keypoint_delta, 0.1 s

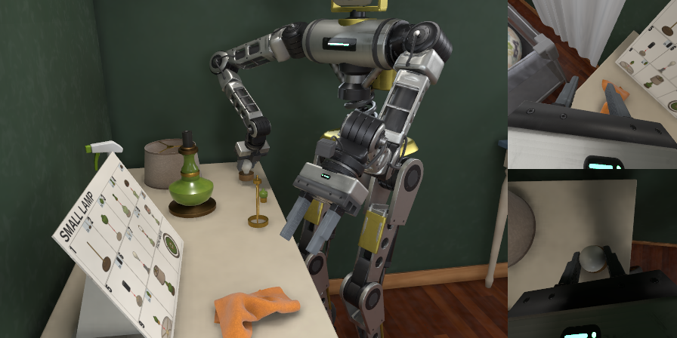R -41 520 1464, -25 82 52, 91 0 42, 41. L 68 345 610, -53 73 -42, -62 0 78, 50. Base. Camera 570, -1 34 94, 100 2 0

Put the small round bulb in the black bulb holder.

R499472497506500503492500496 L500500500 B500500500
